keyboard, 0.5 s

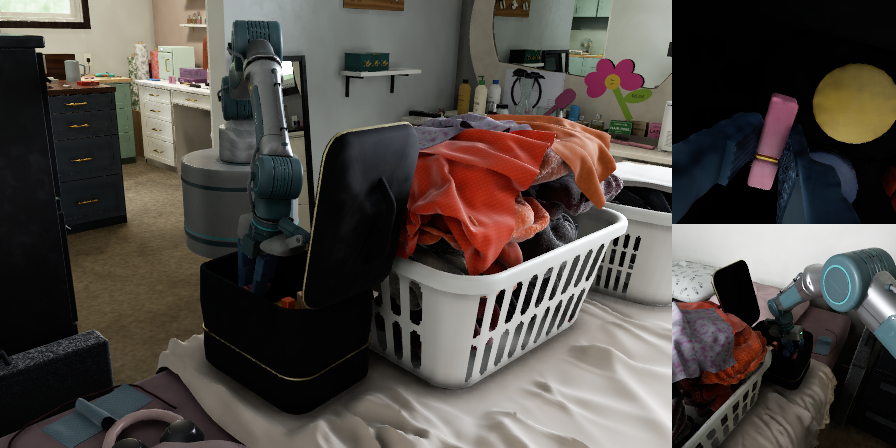R -145 491 1046, -19 97 18, 70 26 -66, 19. Camera 647, 1 32 95, 100 -2 0

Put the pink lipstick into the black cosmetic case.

> a1 f32 w1 x8
